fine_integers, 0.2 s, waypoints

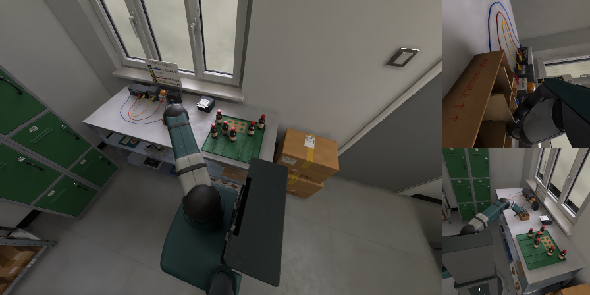R 557 -620 814, -2 -63 -78, 94 -27 20, 0, tips 13 43 124, 17 56 124, 7 46 62. Base. Head -72 54. Camera -37 104 1606, 18 -55 -81, -95 -32 0
55714,-61976,81445,20827,14565,-5373,0,1314,4300,12386,1691,5631,12439,696,4555,6204,0,0,0,-12485,9495

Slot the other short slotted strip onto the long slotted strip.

55720,-61977,81255,20802,14586,-5336,0,1480,4880,12193,1762,5048,12248,693,4562,6204,-26,-1,-4,-12485,9494
